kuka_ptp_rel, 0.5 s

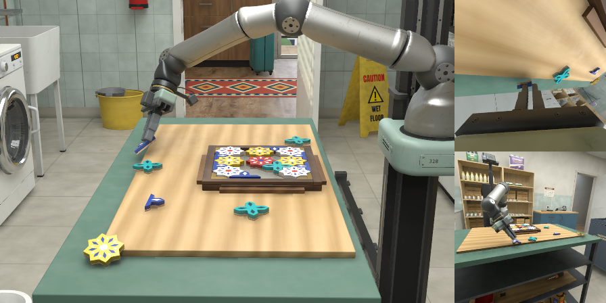R joints 91 65 -25 56 67 68 110, 16 -733 57, 55 -27 -79, 77 53 36, 8. Torso joints 510. Camera 1588 -478 529, -95 -3 -31, -3 100 -1

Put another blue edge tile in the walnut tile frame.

PTP_REL {A1 -1.81, A2 -14.26, A3 4.86, A4 29.78, A5 11.77, A6 -19.70, A7 -33.56}
GRIP(0.0)
